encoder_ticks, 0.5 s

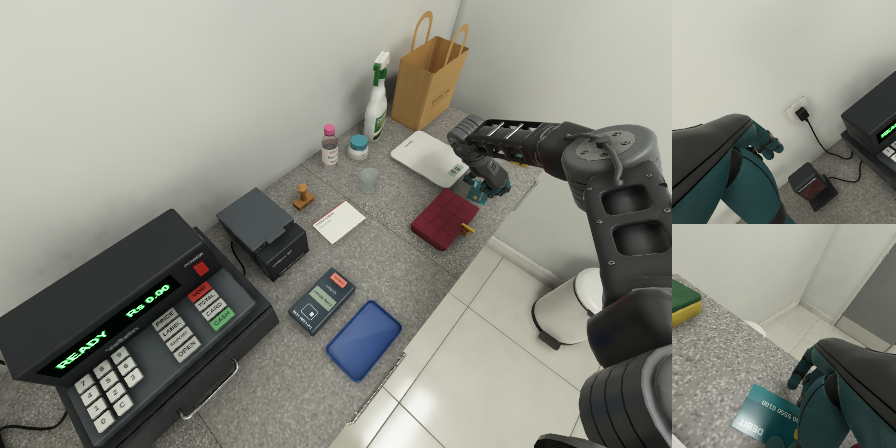R joints 84 67 -126 51 -92 82 -27, 376 -757 886, 7 -16 -98, -95 -31 -2, 36, tips 15 11 112, 16 82 114, 6 44 74, -10 40 66. L joints -4 89 46 116 92 -95 26, 411 434 1333, 0 0 -100, -100 0 0, 96, tips 15 12 123, 21 -106 124, 4 -106 125, -13 -107 122. Torso joints 418. Base. Head -41 56. Camera 214 -46 1570, 42 -36 -83, -65 -76 0
3005,2806,609,2629,1002,2979,1743,36,15,11,112,16,82,114,6,44,74,-10,40,66,2001,3060,2573,3371,3090,969,2338,96,15,12,123,21,-106,124,4,-106,125,-13,-107,122,418,0,0,2048,1585,2685

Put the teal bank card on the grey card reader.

2960,2781,614,2594,1025,2951,1738,37,15,11,113,16,82,114,6,44,74,-9,40,65,2002,3060,2574,3370,3089,967,2337,96,15,12,123,21,-106,124,4,-106,125,-13,-107,122,417,0,0,2048,1586,2685
